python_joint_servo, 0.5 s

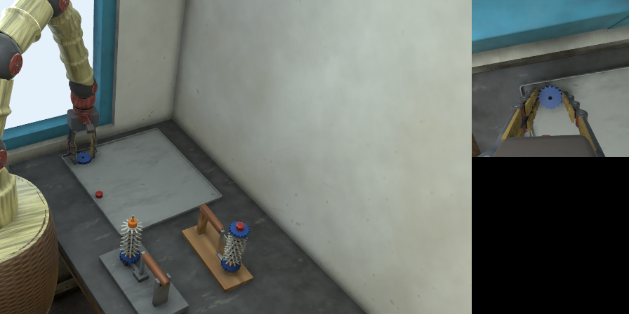R joints -40 26 37 94 0 23 -45, 430 334 25, 0 -1 -100, 100 -8 0, 53. Torso joints 293. Base. Camera -174 -1085 1295, 53 58 -62, 81 -56 17
arm.servo_j([-0.696, 0.461, 0.639, 1.638, -0.008, 0.406, -0.789])
arm.gripper.move(0.053)
torso.move(0.293)
base.move(0.000, 0.000, 0.000)

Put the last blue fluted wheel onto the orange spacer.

arm.servo_j([-0.638, 0.335, 0.636, 1.742, -0.001, 0.434, -0.854])
arm.gripper.move(0.044)
